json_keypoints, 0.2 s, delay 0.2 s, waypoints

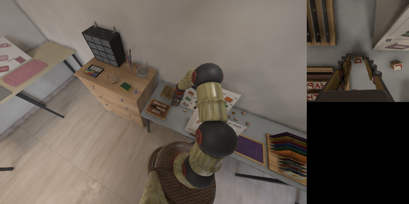R 587 36 33, -1 0 -100, -28 -96 1, 38. Base. Camera 46 200 960, 50 6 -86, 12 -99 0
{"arm": {"points": [587.6, 36.4, 152.7, 595.0, 63.9, 32.5, 578.7, 8.0, 32.8]}, "base": [0.0, 0.0, 0.000]}

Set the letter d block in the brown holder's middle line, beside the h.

{"arm": {"points": [586.2, 36.0, 152.4, 591.8, 54.9, 32.4, 580.8, 16.2, 32.5]}, "base": [0.2, -0.2, 0.001]}
